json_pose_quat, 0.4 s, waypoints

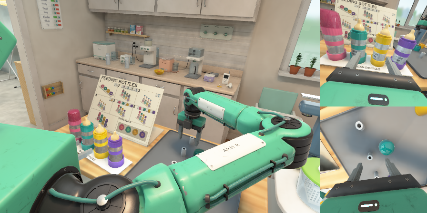R 612 -378 103, 0 0 -100, -41 -91 0, 70. L 481 56 75, 91 -40 -10, -41 -91 -1, 77. Base. Camera -109 -344 585, 90 13 -42, 17 -98 6
{"right": {"position": [0.612, -0.378, 0.103], "rotation": [0.001, -0.978, 0.208, 0.001], "gripper": 0.070}, "left": {"position": [0.481, 0.056, 0.075], "rotation": [0.136, 0.725, -0.156, 0.657], "gripper": 0.077}, "base": [0.000, 0.000, 0.000]}

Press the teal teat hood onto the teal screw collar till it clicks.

{"right": {"position": [0.612, -0.439, 0.076], "rotation": [-0.002, -0.978, 0.208, 0.000]}, "left": {"position": [0.481, 0.055, 0.075]}}
